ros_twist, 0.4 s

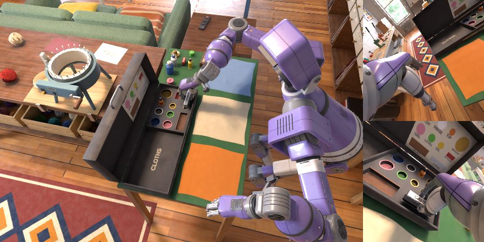R 561 -78 57, 0 0 -100, 100 -4 0, 15, tips 15 31 124, 24 61 125, 7 60 125, -11 43 56. L 325 482 208, 0 0 -100, -100 0 0, 96, tips 15 12 123, 21 -106 124, 4 -106 125, -13 -107 122. Base. Camera 401 717 1096, 13 -53 -84, -98 -18 -4

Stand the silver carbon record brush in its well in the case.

right_twist: {linear: {x: 0.000, y: 0.000, z: -0.020}, angular: {x: 0.00, y: 0.00, z: 0.00}}
right_gripper: {position: 0.000}
right_thumb: {thumb_x: 0.000, thumb_y: 0.000, thumb_z: 0.000}
right_index: {index_x: 0.000, index_y: 0.000, index_z: 0.000}
right_middle: {middle_x: 0.000, middle_y: 0.000, middle_z: 0.000}
right_ring: {ring_x: 0.000, ring_y: 0.000, ring_z: 0.000}
left_twist: {linear: {x: 0.000, y: 0.000, z: 0.000}, angular: {x: 0.00, y: 0.00, z: 0.00}}
left_gripper: {position: 0.096}
left_thumb: {thumb_x: 0.000, thumb_y: 0.000, thumb_z: 0.000}
left_index: {index_x: 0.000, index_y: 0.000, index_z: 0.000}
left_middle: {middle_x: 0.000, middle_y: 0.000, middle_z: 0.000}
left_ring: {ring_x: 0.000, ring_y: 0.000, ring_z: 0.000}
cmd_vel: {linear: {x: 0.000, y: 0.000}, angular: {z: 0.000}}
